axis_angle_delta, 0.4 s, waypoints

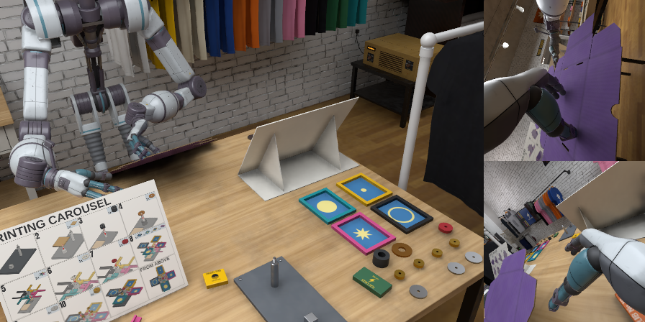R 872 -215 127, 4 91 -41, 100 0 8, 119, tips 21 -14 152, 30 130 153, 6 130 154. L 573 17 14, 80 31 -52, -56 70 -44, 86, tips 22 -4 153, 30 -110 155, 6 -110 154. Base. Camera 2092 -443 907, -74 42 -52, 52 85 -4

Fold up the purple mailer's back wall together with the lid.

right position: -0.1 6.2 -1.5; rotation: 1.00 -0.04 0.07 0.7; thumb: 0.0 0.0 0.0; index: 0.0 0.0 0.0; middle: 0.0 0.0 0.0
left position: 0.1 0.0 -0.4; rotation: -0.73 0.17 0.66 0.1; gripper: 8.1; thumb: 0.0 -0.4 0.0; index: 0.0 0.3 0.0; middle: 0.0 0.2 0.0
base: 0.0 0.0 0.0
